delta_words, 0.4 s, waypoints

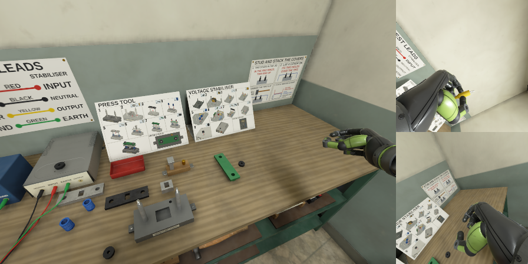R 372 285 360, -50 50 71, 82 1 57, 13, tips 17 27 106, 17 67 108, 7 43 74, -10 41 66, -22 39 60. L -408 -172 170, 80 -27 53, 55 0 -83, 2, tips 18 -34 106, 19 -57 108, 7 -45 63, -10 -43 56, -22 -41 51. Base. Camera 601, 0 59 81, 100 0 0

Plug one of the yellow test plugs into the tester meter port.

R right 0 close 1t500500500i500500500m500500500r500500499l500500499 L right 0 close 1t501495498i501505498m500500500r500500500l501501501 B500500500
